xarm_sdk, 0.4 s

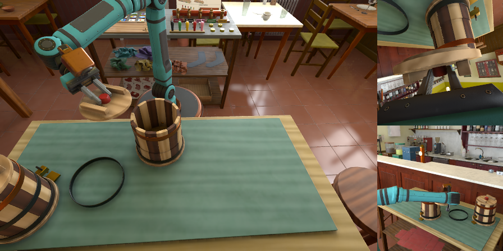R 653 74 258, 23 89 -40, -97 26 2, 32. Base. Camera 1003 485 661, -62 -18 -76, -32 95 3
arm.set_servo_cartesian([653.1, 74.1, 257.7, 177.8, 66.3, -107.2])
arm.set_gripper_position(247)
base.move(0.0, 0.0, 0.0)

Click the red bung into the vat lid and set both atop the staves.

arm.set_servo_cartesian([634.8, 188.8, 280.3, 179.3, 64.8, -95.7])
arm.set_gripper_position(9)
base.move(0.0, 0.1, 0.0)
